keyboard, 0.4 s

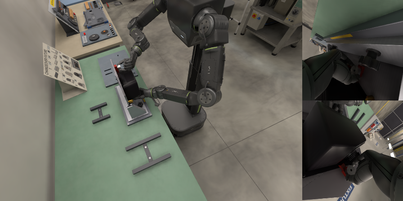R -232 524 610, -93 0 -38, 36 29 -89, 13, tips 13 22 104, 14 57 105, 6 37 60, -8 34 53, -18 33 48. L -204 741 545, -92 -8 -38, 36 -51 -78, 13, tips 13 -20 104, 13 -57 105, 6 -36 60, -8 -34 53, -18 -33 48. Base. Camera 1701, -9 82 57, 99 11 0

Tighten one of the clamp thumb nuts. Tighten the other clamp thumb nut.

R> r2 k36 l14 x13 index -1 -1 1 middle 0 0 -3 ring 0 0 -1 little 0 0 -3 L> d1 f1 k36 q3 l14 x13 thumb -1 -1 0 index 0 2 0 middle 0 0 -4 ring 0 0 -1 little 0 -1 -3
